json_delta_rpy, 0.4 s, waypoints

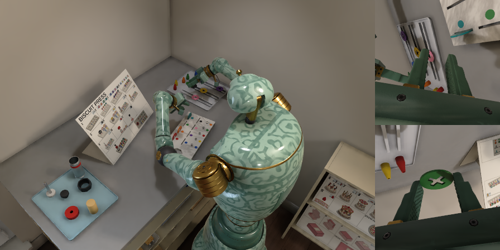R 618 -331 131, 60 48 -64, -49 85 18, 45. L 517 -159 131, -9 -73 -68, 42 59 -69, 26. Base. Camera -213 740 1215, 42 -54 -73, -77 -64 2

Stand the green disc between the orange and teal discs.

{"right": {"position": {"x": -49.3, "y": 74.9, "z": 36.0}, "rotation": {"roll": 2.0, "pitch": -11.2, "yaw": 31.4}, "grip": 0.38}, "left": {"position": {"x": 4.6, "y": 10.1, "z": 17.7}, "rotation": {"roll": -4.2, "pitch": 15.6, "yaw": 12.7}}, "base": {"forward": -0.1, "left": 0.1, "turn_left": 0.0}}
